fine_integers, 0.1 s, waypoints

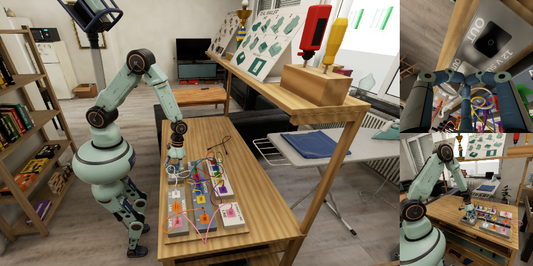R 348 -190 887, -14 -25 -96, 99 -2 -14, 7, tips 0 -13 133, 6 4 129, -12 6 133. Base. Camera 358 -978 1580, 13 86 -50, 99 -15 0
34784,-19002,88712,21445,21399,-4309,652,0,-1319,13318,642,355,12925,-1175,612,13311,0,0,0

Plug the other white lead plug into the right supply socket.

34784,-19002,89712,21484,21406,-4274,1910,0,-1946,13212,1488,853,13271,-1644,945,13200,2,58,-2
